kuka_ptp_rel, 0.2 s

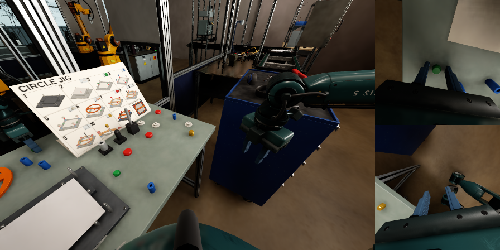R joints 128 51 -121 123 -71 78 -56, 369 -201 952, 0 0 -100, -86 -50 0, 39. L joints 83 61 -80 34 85 -89 -58, 473 645 864, -1 0 -100, -52 -86 1, 39. Torso joints 323. Base. Head 0 38. Camera 116 0 1264, 79 0 -61, 0 -100 0

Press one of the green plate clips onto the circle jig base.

R: PTP_REL {A1 -0.02, A2 -0.10, A3 0.02, A4 -0.06, A5 0.03, A6 0.00, A7 0.02}
L: PTP_REL {A1 -0.16, A2 -0.24, A3 0.02, A4 -0.63, A5 0.06, A6 0.18, A7 -0.39}
